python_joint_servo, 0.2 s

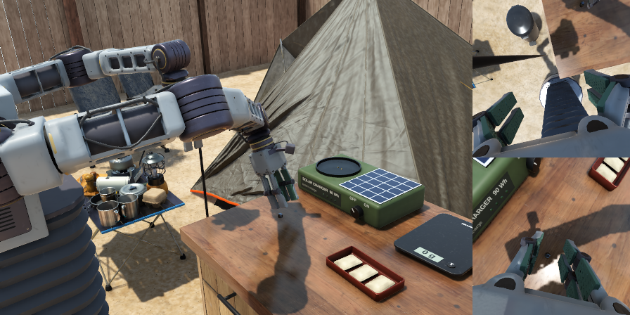R joints 99 18 -121 68 -91 80 -55, 702 -195 62, 10 -38 -92, -97 -26 0, 40. L joints 93 23 -83 99 -86 98 -104, 508 -15 229, 0 0 -100, 0 -100 0, 112. Torso joints 371. Camera -7 -1035 652, 51 77 -39, 81 -58 -7
right.servo_j([1.726, 0.319, -2.118, 1.190, -1.593, 1.391, -0.965])
right.gripper.move(0.040)
left.servo_j([1.630, 0.396, -1.453, 1.720, -1.499, 1.702, -1.810])
left.gripper.move(0.112)
torso.move(0.371)

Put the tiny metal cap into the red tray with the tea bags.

right.servo_j([1.704, 0.312, -2.123, 1.176, -1.602, 1.375, -0.961])
left.servo_j([1.630, 0.395, -1.453, 1.719, -1.499, 1.702, -1.810])
